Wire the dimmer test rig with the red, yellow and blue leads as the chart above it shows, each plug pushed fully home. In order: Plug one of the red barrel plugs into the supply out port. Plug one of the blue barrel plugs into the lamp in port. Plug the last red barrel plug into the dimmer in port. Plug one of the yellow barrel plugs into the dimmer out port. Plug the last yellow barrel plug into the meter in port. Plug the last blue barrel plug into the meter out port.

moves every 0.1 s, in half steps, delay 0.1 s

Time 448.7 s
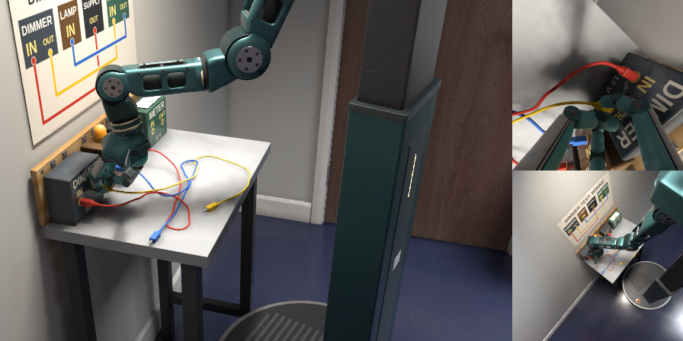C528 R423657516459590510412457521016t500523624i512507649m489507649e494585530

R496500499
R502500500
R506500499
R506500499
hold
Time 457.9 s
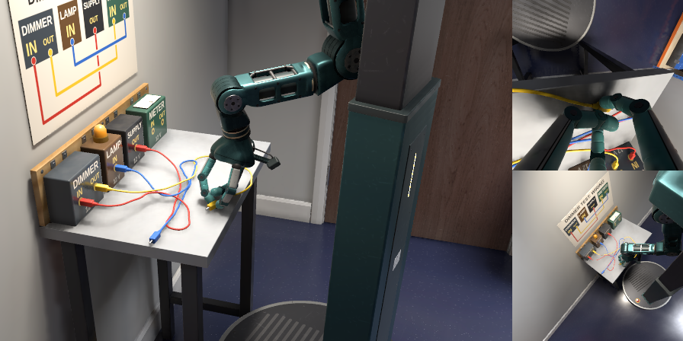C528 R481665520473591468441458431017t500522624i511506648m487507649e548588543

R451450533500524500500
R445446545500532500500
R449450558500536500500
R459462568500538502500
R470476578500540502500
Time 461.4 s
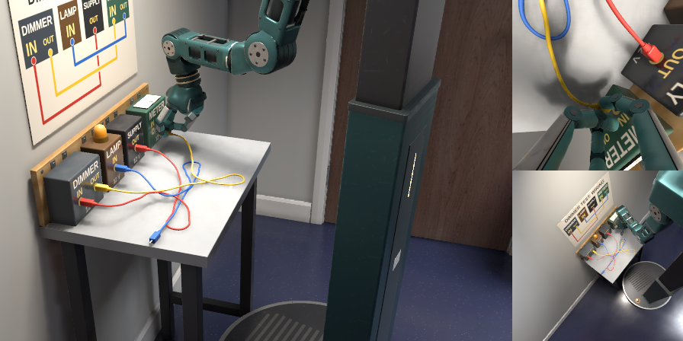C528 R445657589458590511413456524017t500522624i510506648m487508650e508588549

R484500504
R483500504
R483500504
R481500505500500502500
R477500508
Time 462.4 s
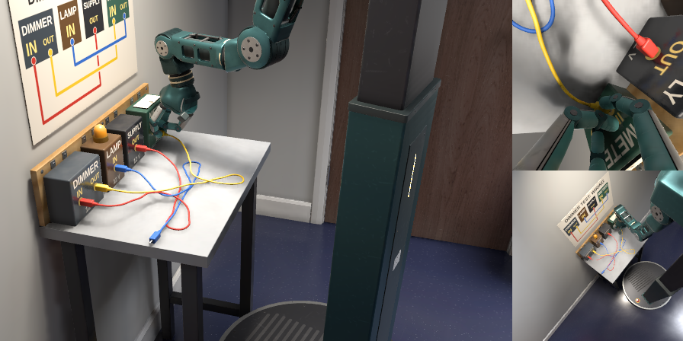C528 R441658590458590511413457524017t500523624i510506648m487507649e503587552

hold
hold
R490500502
R498500500
R504500499
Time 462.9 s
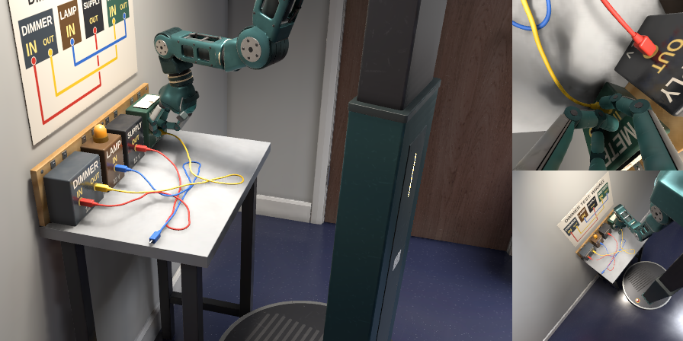C528 R441657590458590511413456524017t500523624i511506648m487507649e504587552

R506500499
R506500499
hold
R505500497
hold
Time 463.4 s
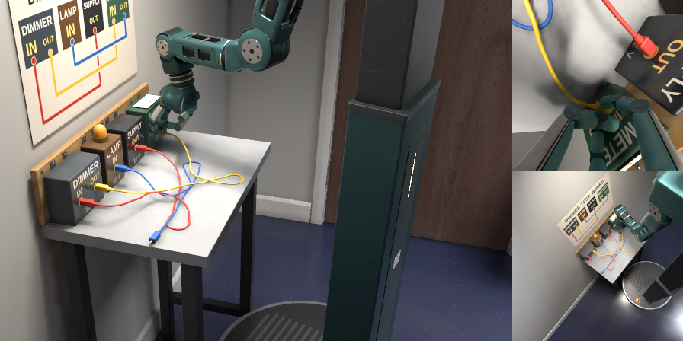C528 R441657590457590512413456524017t500523624i511506648m487507649e504587551

hold
Ri500500497m501499497
Ri508505498m492505498
Rm492505498
Ri508505498m492505498
Ri509505502m494503502
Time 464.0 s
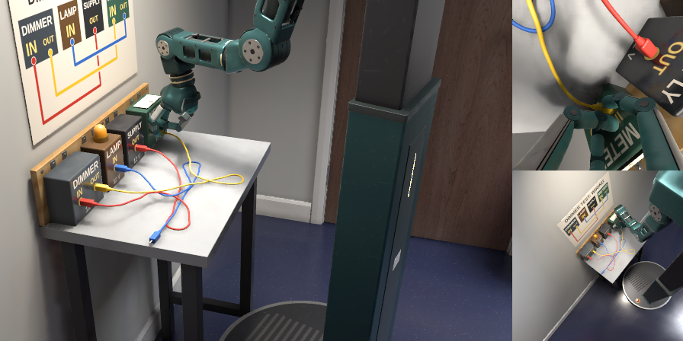C528 R442657590457590511413456524027t500523624i517510646m481511647e505588551

Ri504503505m499501504
Ri499499504m503498504
Ri497498503m503498503
Ri498499503
hold
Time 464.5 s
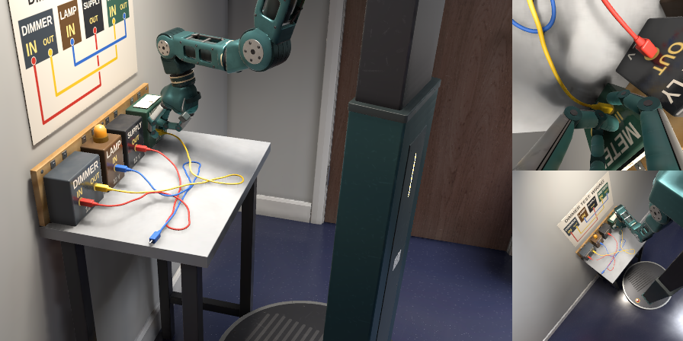C528 R442657590458590511413456524030t500523624i520512650m479512652e505588551

hold
hold
R511484495
R521468484500498500500
R527464460500486500500
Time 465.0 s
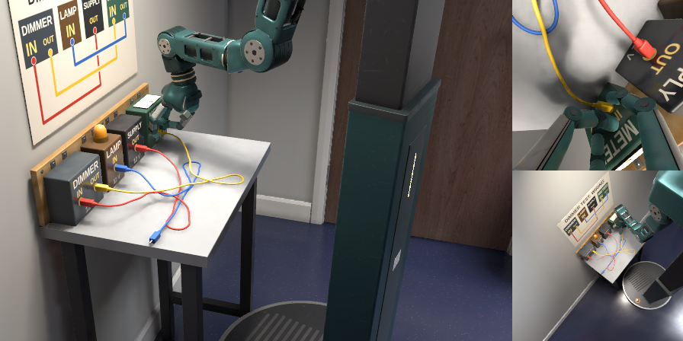C528 R443655589458590511413456524030t500522624i521512653m480512652e506588550

R526468438500472500500
R520480423500464500500
R510492419500462500500
R507500420500460500500
R506500424500460500500
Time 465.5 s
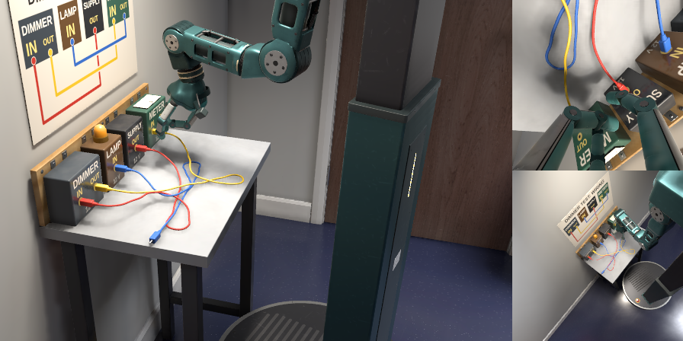C528 R448650569456590499410456496030t500522624i521512653m480512652e517591541

R504500427500460500500
R504500427500462498500
R505500429500462498500
R505500431500460500500
R503500431498460500500
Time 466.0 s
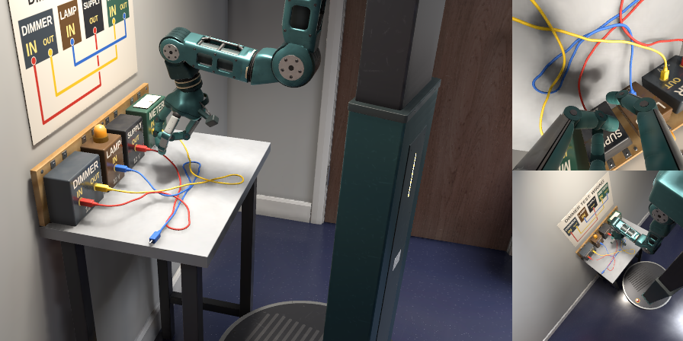C528 R449650552460590486415457468030t500523624i521512653m480512652e521591538

R503500431498462500500
R503500431500462500500
R503500429500460500500
R503500429500460500500
R502500427500462498500
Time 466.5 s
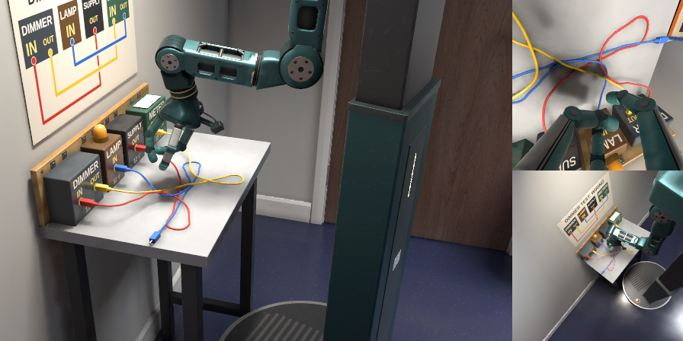C528 R451650532468591472434458438030t500523624i521512653m480512652e523591537

R502502425498462499500
R502504425498460500500
R505510422500460500500
R506514418500462500500
R507518414500462498500
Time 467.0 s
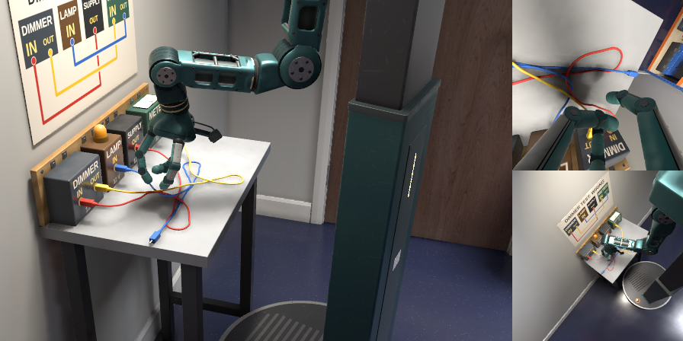C528 R452652511480591463458458419030t500522624i521512653m480512652e520591536

R507522412498464499500
R507522420498476500500
R508520434498490500500
R507514453500496500500
R505508470
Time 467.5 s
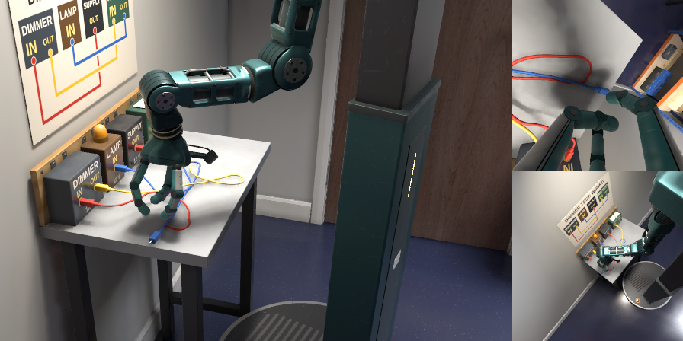C528 R454657493488591460473458413030t500523624i521512653m480512652e515590532

R503504487
hold
hold
hold
R500512498
R500526498
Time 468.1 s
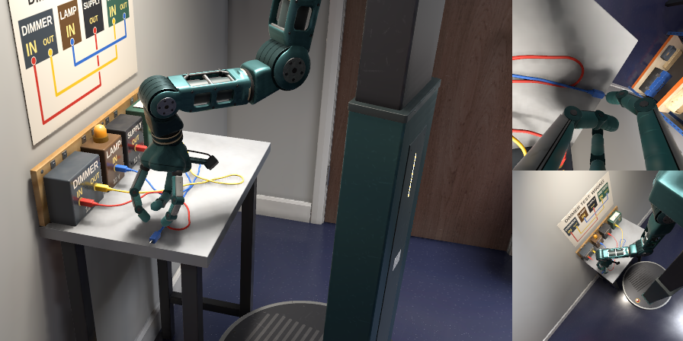C528 R454657491488591460474458413030t500523624i521512653m480512652e514590531

R501534498498500500500
R501532498
R500526500
R500516500
R500508502
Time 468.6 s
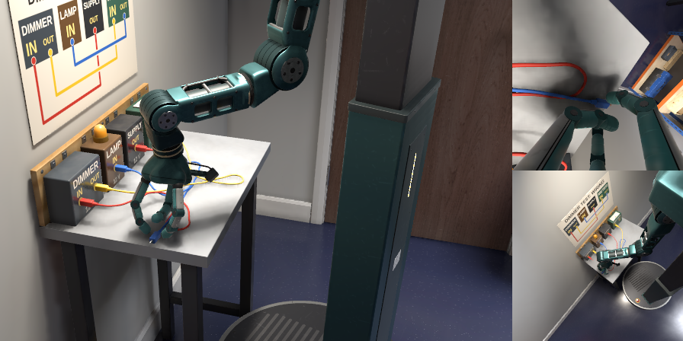C528 R454665490488590459474457413030t500523624i521512653m480512652e513590530

hold
hold
R500500500
Ri491495500m509495501
Ri483490492m517490491
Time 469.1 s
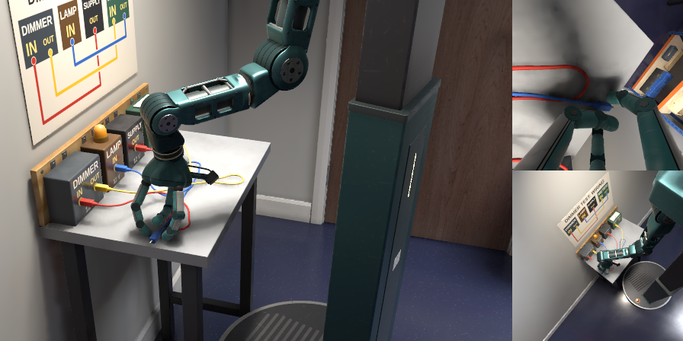C528 R455666490488590459474457413030t500522624i521512653m480512652e513590530

Ri482490490m518490490
Ri483490489m517490489
Ri483490489m517490489
Ri483490489m517490489
Rm517490488
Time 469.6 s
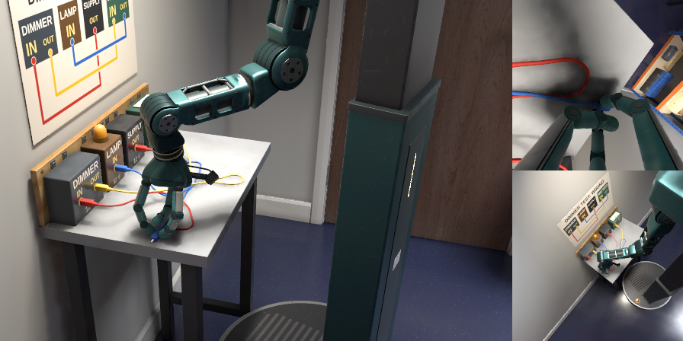C528 R455666490488590459474457413017t500523624i512507650m488507649e513590530

hold
hold
hold
hold
hold
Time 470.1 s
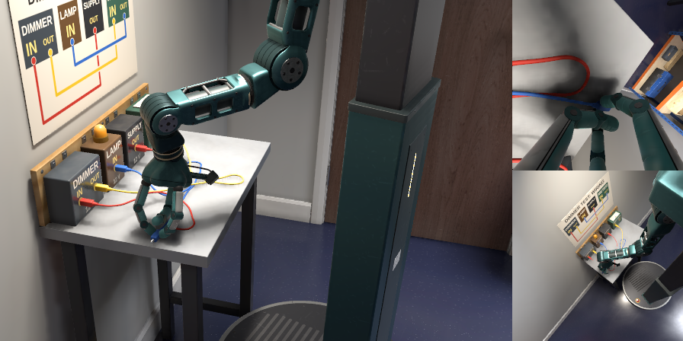C528 R455666490488590459474457413017t500523624i512507649m488507649e513590530

hold
hold
hold
hold
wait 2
R502488510
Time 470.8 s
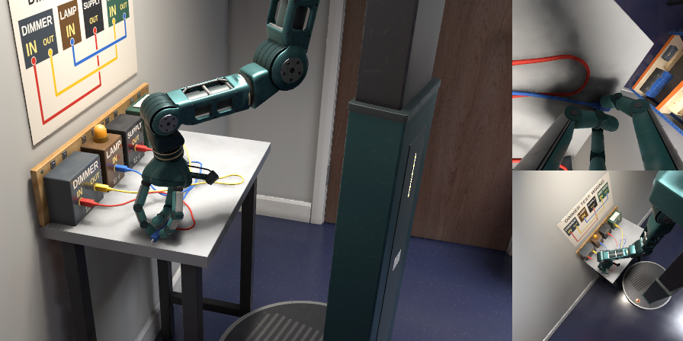C528 R455666490488590459474457413017t500523624i512507649m488507649e513590530

R505472521500502500500
R511456543500510500500
R511446559500520500500
R512448580500532498500
R509456593500538498500
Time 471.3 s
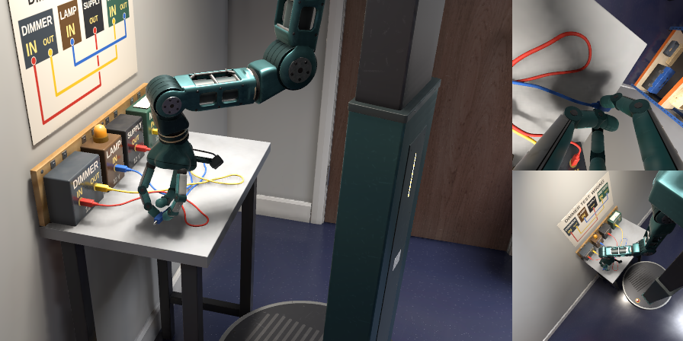C528 R456656500484590460466457416017t500522624i512507649m488507649e521591535

R505472600500540500500
R500486599502540500500
R497494596502540500500
R496494592502540500500
R498496591502540500500
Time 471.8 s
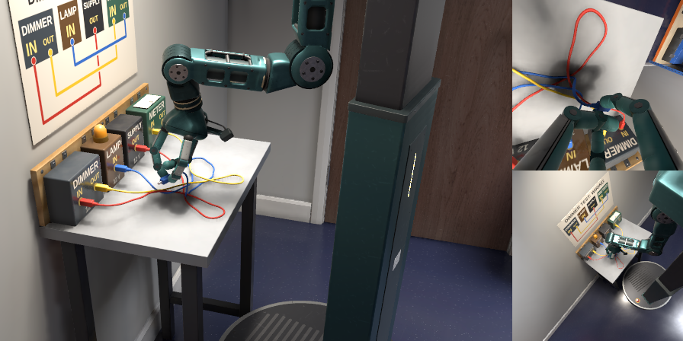C528 R456650525471590468438457434017t500523624i512507649m488507649e528591537

R500496589502540500500
R502496588500540500500
R504496588500540500500
R506498587502540500500
R509500586502540500500
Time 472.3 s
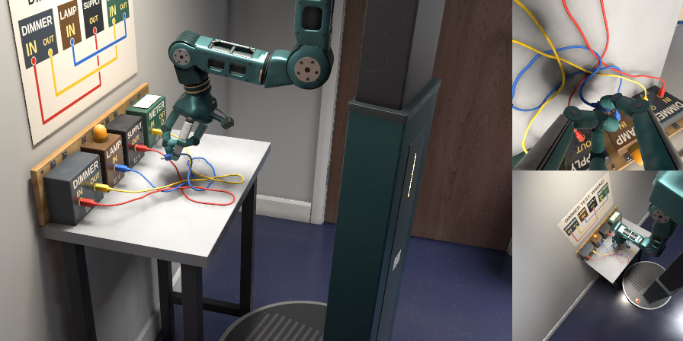C528 R456650546463590478420457457017t500523624i512507649m488507649e528591536

R514502587502540500500
R516502587502540500500
R516502589502540500500
R517502593502542500500
R512506598501542498500
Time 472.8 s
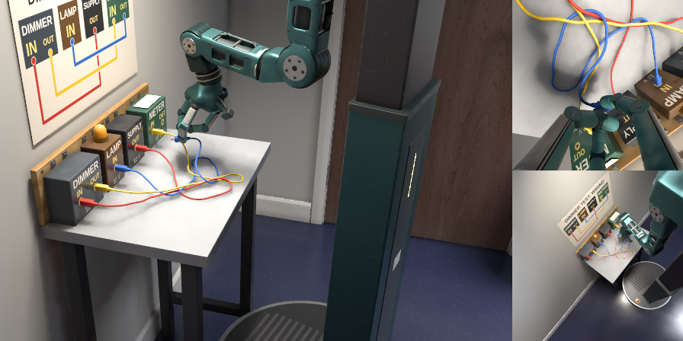C528 R460650572458590495410457491017t500523624i512507649m488507649e524591538

R501508601501540498500
R482516601502538500500
R467524597502534500500
R458524579500522500500
R459520560
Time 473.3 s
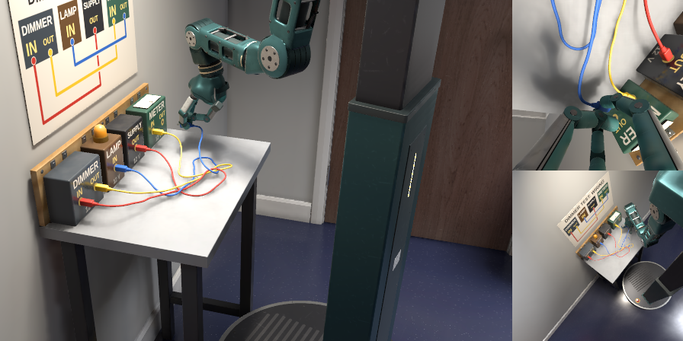C528 R457654598459591509412458521017t500522624i512507649m488507649e510589552

R468514535
R478506518
R489502505
R496500501
hold
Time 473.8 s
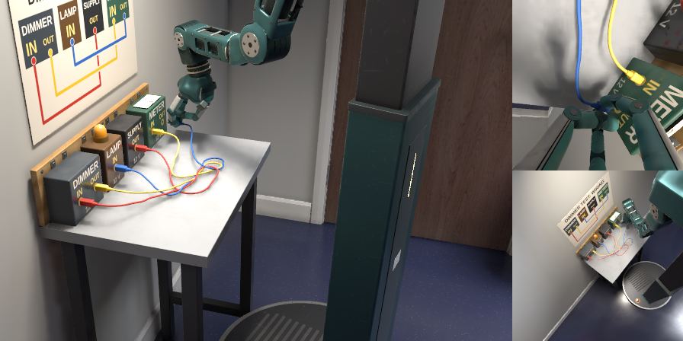C528 R450657605459591509412458522017t500523624i511507649m488507649e505586557

hold
hold
hold
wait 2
R496500501500500502500
R492502502501500504500
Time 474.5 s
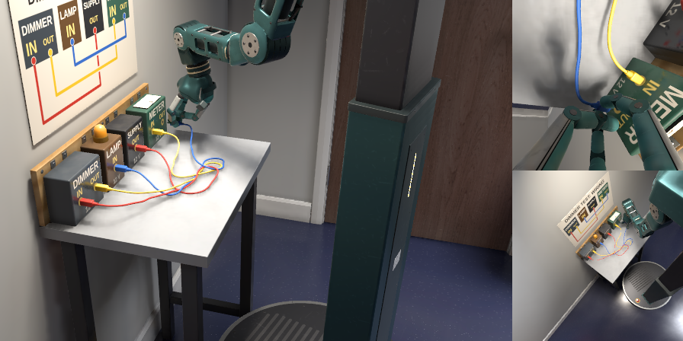C528 R450657605459590510412457522017t500523624i511507649m488507649e505586557

R490502501501500504500
R490500501501500504500
R488500503
R484500504
R483500504
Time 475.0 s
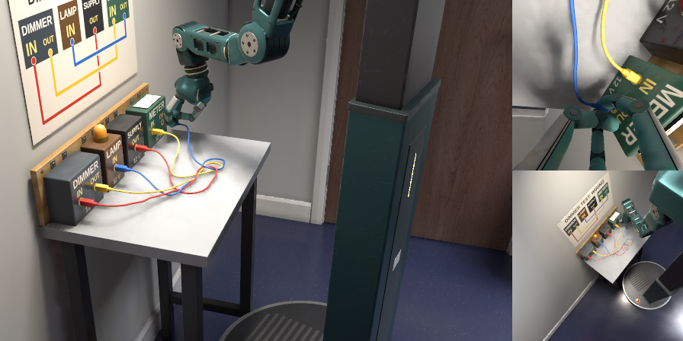C528 R448657605456589510413455522017t500523624i511507649m488507650e504586558

R483500504
R481500507
R477500508
R475502508
R473500509
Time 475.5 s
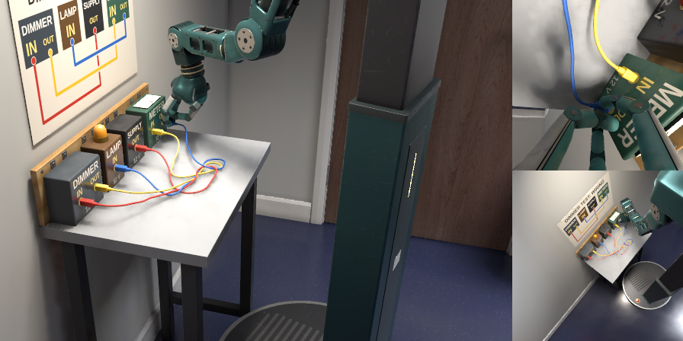C528 R445657606457590510413456522016t500523624i511506648m488507649e501584560

R475500508
hold
R483500504
hold
hold
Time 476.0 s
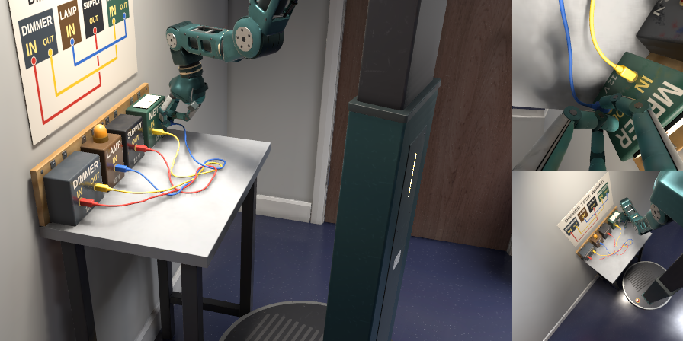C528 R444657606457590510413456522016t500523624i511506648m487507649e500584560

hold
R488500503
R496498501
R500498500
R502498500
R504498499
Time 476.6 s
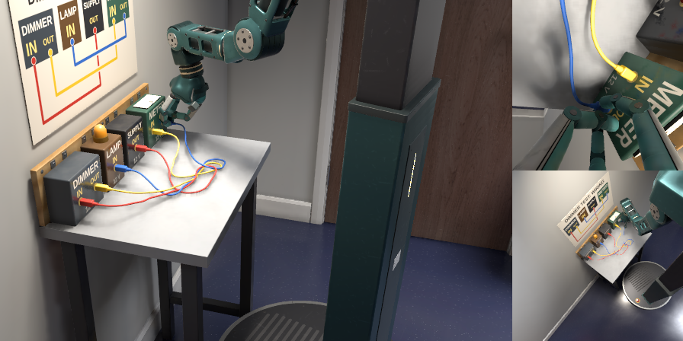C528 R445657606456589510413455522017t500523624i511506648m487507649e501585560

hold
hold
Ri500500498m501499497
Ri508505498m492505498
Rm492505498
Ri508505498m492505498
